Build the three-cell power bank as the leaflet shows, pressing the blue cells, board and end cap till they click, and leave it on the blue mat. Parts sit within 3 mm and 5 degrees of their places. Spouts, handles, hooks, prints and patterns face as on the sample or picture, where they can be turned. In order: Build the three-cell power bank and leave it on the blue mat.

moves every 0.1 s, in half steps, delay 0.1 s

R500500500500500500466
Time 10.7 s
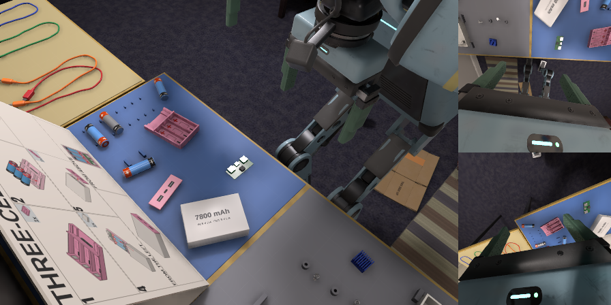C553 R499598406499600500557501418110e479556480 L536594335500600500443500582110e593552285

R489510500
R474526499500504500500
R453546497500508500500
R436562496500510500500
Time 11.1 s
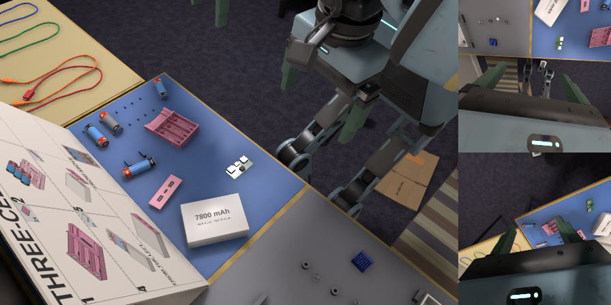C553 R495602406499600500555501417076e478558481 L536594335500600500443500582110e593552285

R428572494500512500500
R424574494500514500500e493532506
R425576495500514500500
R430578495499514502500
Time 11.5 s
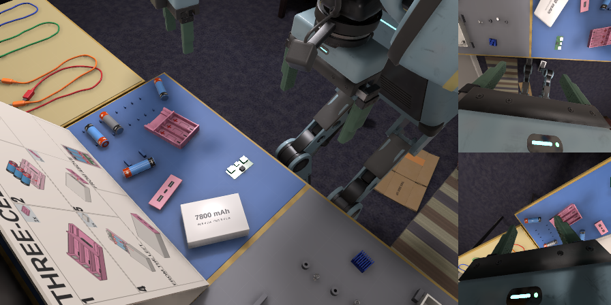C553 R479618405500600501547501412076e476566482 L536594335500600500443500582110e593552285

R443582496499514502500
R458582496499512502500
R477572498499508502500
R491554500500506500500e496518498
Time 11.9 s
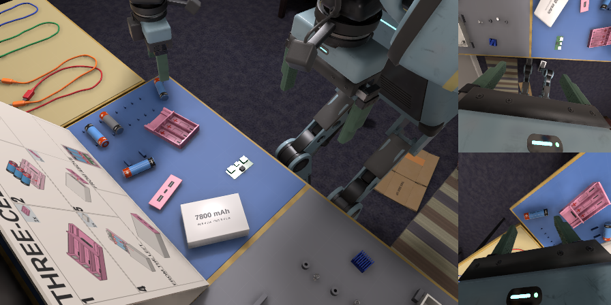C553 R468635404500600500539500408076e474574481 L535594335500600500443500582110e593552285

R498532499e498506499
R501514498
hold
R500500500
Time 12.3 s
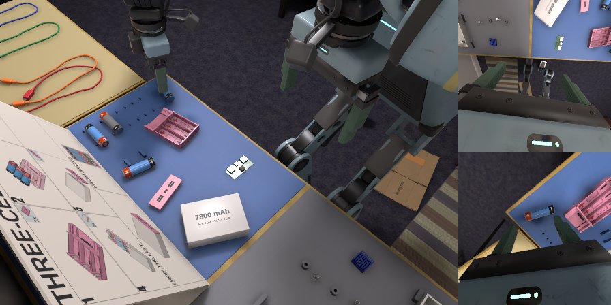C553 R468642404500600500537500407076e474577480 L536594335500600500443500582110e593552285

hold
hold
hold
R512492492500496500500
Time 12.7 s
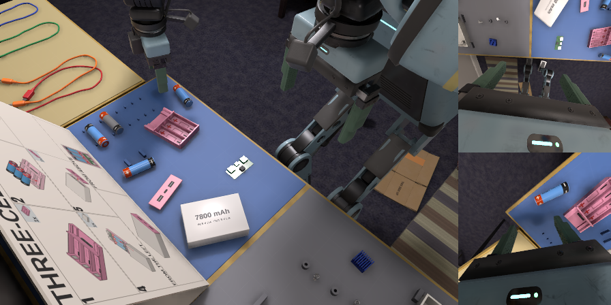C553 R468642404500600500537500407076e474577481 L536594335500600500443500582110e593552285

R526488485500492500500
R539492476500482500500
R548500471500474500500
R539508476500478500500
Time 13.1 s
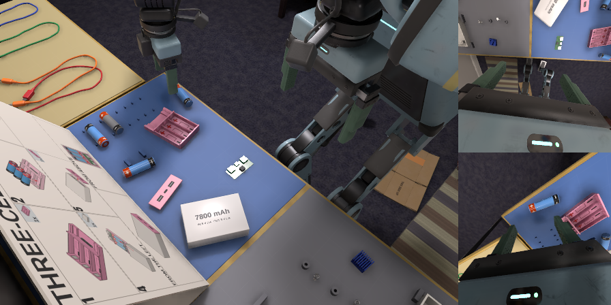C553 R474640400500600500546500411076e473576478 L536594335500600500443500582110e593552285

R527512484498484499500
R512510492
R503506497500496500500
R500502500
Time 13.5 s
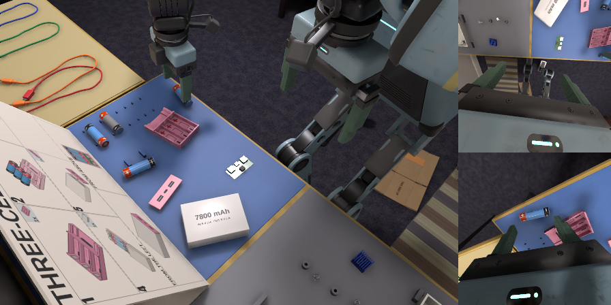C553 R479642397500600500555500416076e472577474 L536594335500600500443500582110e593552285

hold
hold
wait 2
R509512504500502500500
R516522507
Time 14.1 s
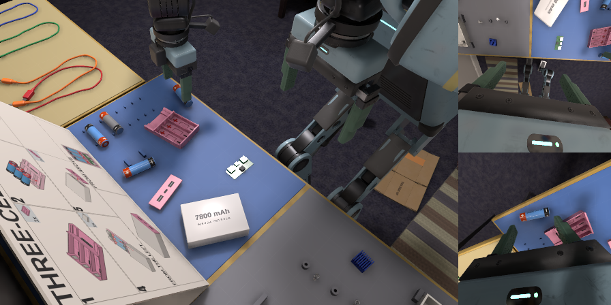C553 R479642397500600500555500417076e472577474 L536594335500600500443500582110e593552285

R512524508
R505518502e500498500
R502512501e500498500
hold
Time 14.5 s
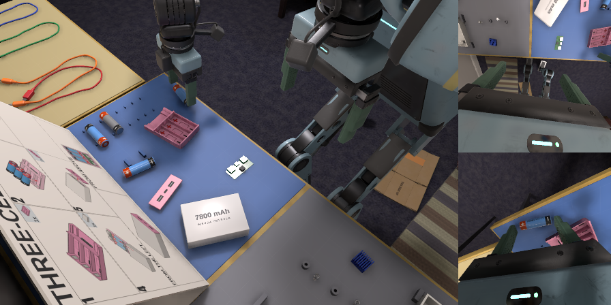C553 R482647398500600500555500416076e472578475 L536594335500600500443500582110e593551285

hold
hold
R500498500500500500460
R500500500500500500460
R500500500500500500460
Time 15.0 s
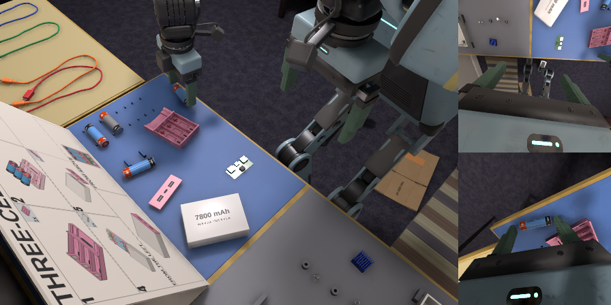C553 R482647398500600500555500416069e472579475 L536594335500600500443500582110e593551285

R500500500500500500460
R501498498500500500490
R500482496500500500490
R500462489500496500490
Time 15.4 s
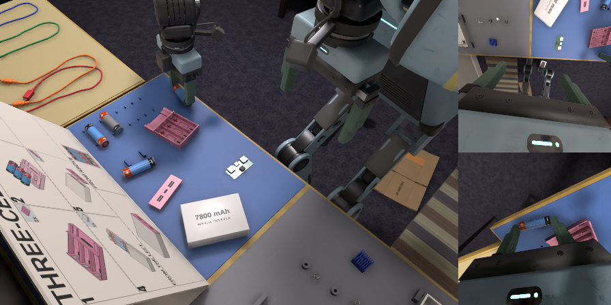C553 R482646398500600500555500416064e472578474 L536594335500600500443500582110e593551285

R502458461500480500500
R502464431500464500500
R503482420500456500500
R502498426499458502500e497492429
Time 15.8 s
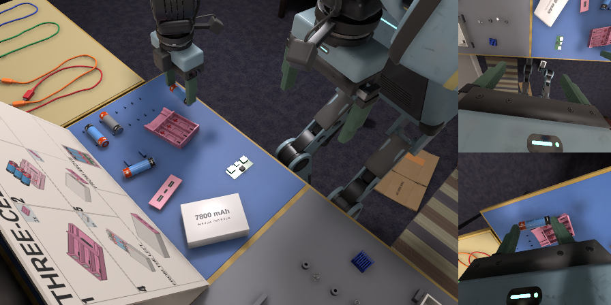C553 R482638388500600500569500428064e472575467 L536594335500600500443500582110e593551285

R502510446499468502500
R502514466500480500500
R500514485500490500500
hold
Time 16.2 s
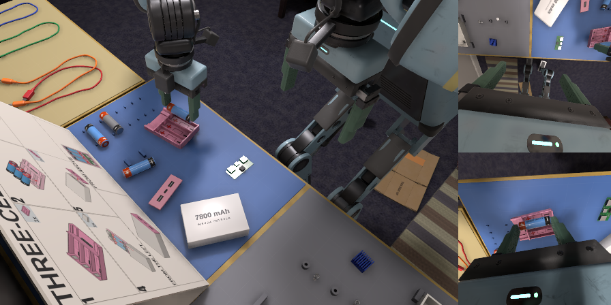C553 R483641377500600500583500445064e471576454 L536594335500600500443500582110e593552285

R500502500
hold
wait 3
R505500498
R508502497499498497500
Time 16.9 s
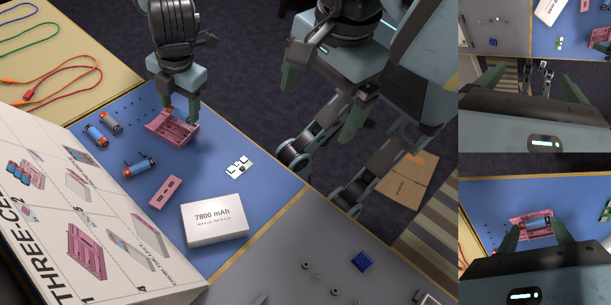C553 R483641377500600500583500445064e471576454 L536594335500600500443500582110e593552285

R506504496
R503504499
R500508500
R500514500
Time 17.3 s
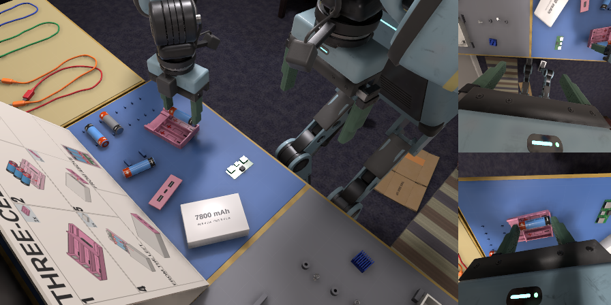C553 R484642377501600499584499445064e471576453 L536594335500600500443500582110e593552285

R500518500
R500516500
R499516502
R499520502
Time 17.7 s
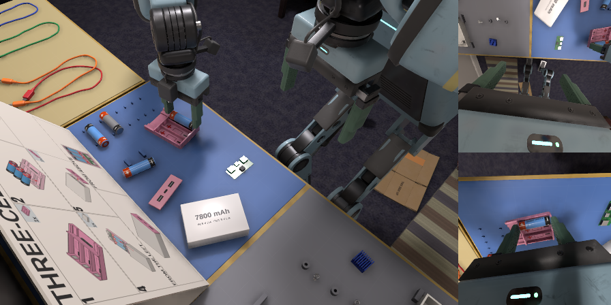C553 R484645377501600499584499445064e471578453 L536594335500600500443500582110e593552285

R499526502
R499530502
R499530502
R499532502
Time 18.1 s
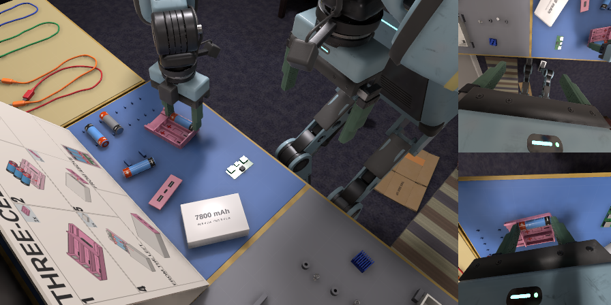C553 R484647377500600499584499445064e471579453 L536594335500600500443500582110e593552285

R499518502
R499504502
R499500502
hold
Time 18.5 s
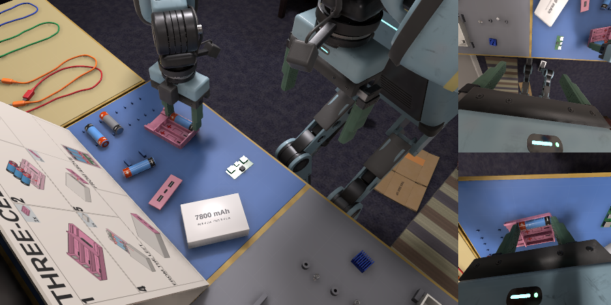C553 R484647377501600499584499445064e471579453 L536594335500600500443500582110e593552285

hold
hold
R500500500500500500512
hold
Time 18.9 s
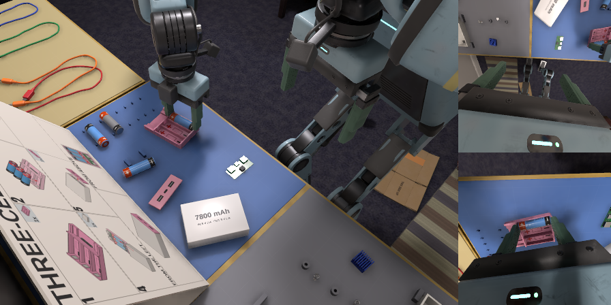C553 R484647377501600499584499445064e471579453 L536594335500600500443500582110e593552285

hold
hold
R498496499
R495480498
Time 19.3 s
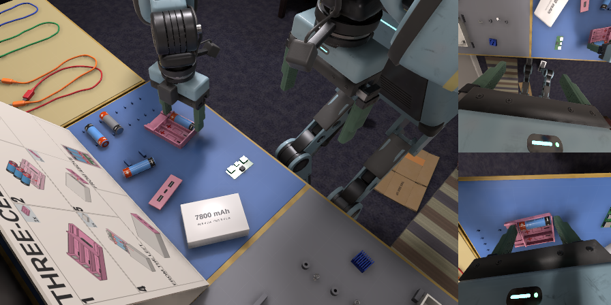C553 R484646377501600499584499445076e471579453 L536594335500600500443500582110e593552285

R485464495500502500500
R454464490500506500500e502478495
R422474483500510500500
R406486480500512500500
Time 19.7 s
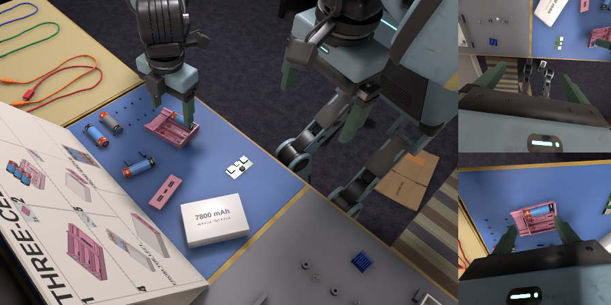C553 R474639374501600500581499442076e471576452 L536594335500600500443500582110e593551285

R400496479500514500500
R400500479499514502500
R402500480499514502500
R409502479499514502500
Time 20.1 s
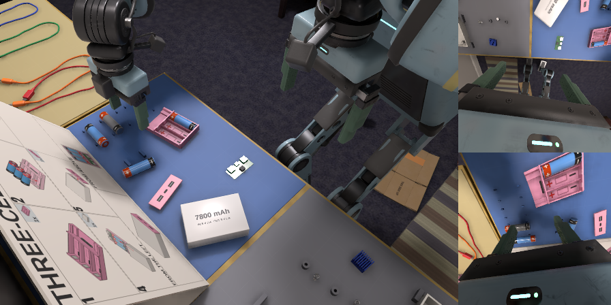C553 R455639370501600500576499435076e472577447 L536594335500600500443500582110e593551285

R420506482501512503500
R442514487501508503500
R465518491
R485516495499502502500
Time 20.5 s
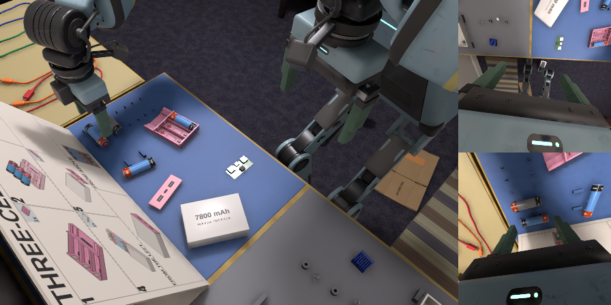C553 R440641367501600500570500429076e474580437 L536594335500600500443500582110e593551285

hold
R500502500500500500500
hold
hold
hold
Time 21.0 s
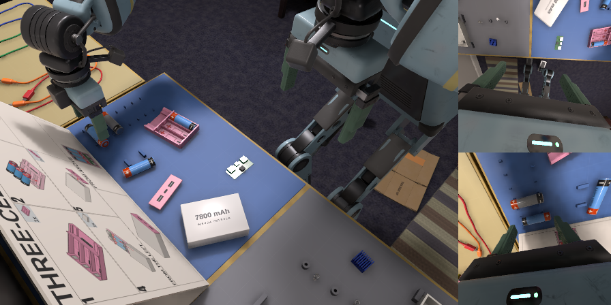C553 R439643367500600500570500429076e474581435 L536594335500600500443500582110e593551285

hold
R502514496
R505524494500498500500
R504526495
R500518500
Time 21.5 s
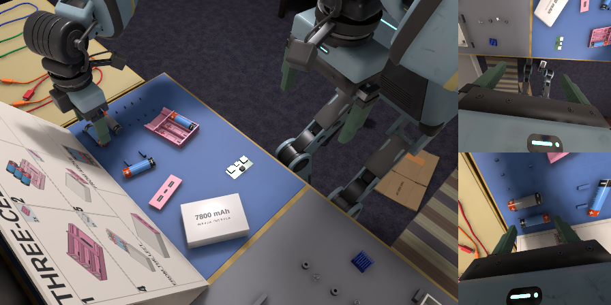C553 R439645366500600500571500429076e474583435 L536594335500600500443500582110e593552285

R499510502
hold
hold
R500500500499500502460
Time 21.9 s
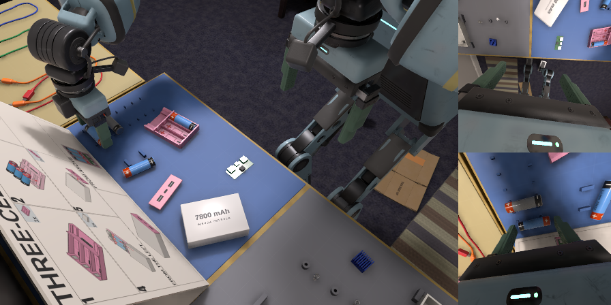C553 R439648366500600500571500429076e474584434 L536594335500600500443500582110e593552285

R500500500499500502460
R500500500500500500460
R500500500500500500460
R501496498500500500490
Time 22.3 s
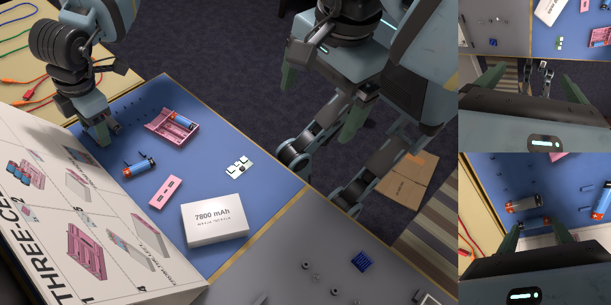C553 R439648366500600500571500429064e474584435 L536594335500600500443500582110e593552285

R504476500500504500490
R511456500500512500490
R523458504500536500500e497466516
R535470505501560498500
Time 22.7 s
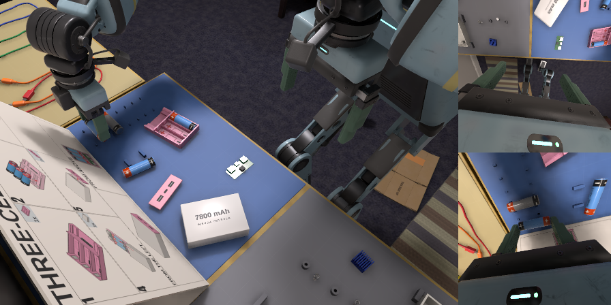C553 R441642366499600500565500424064e474581436 L536594335500600500443500582110e593551285

R541482505501572498500
R541492505501574498500
R538498504498574499500
R535498505498576499500
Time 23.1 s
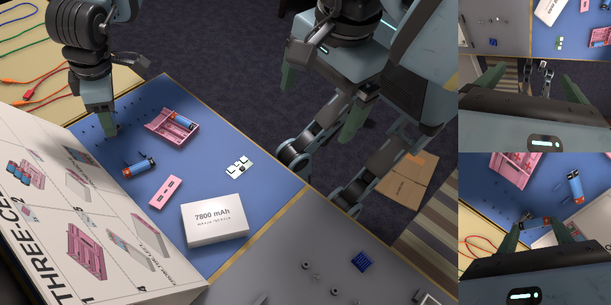C553 R450638367500600500517500402064e473576440 L536594335500600500443500582110e593552285

R533500504501576498500
R533500504501574498500
R533500504500574500500
R531500503500574500500e500486511
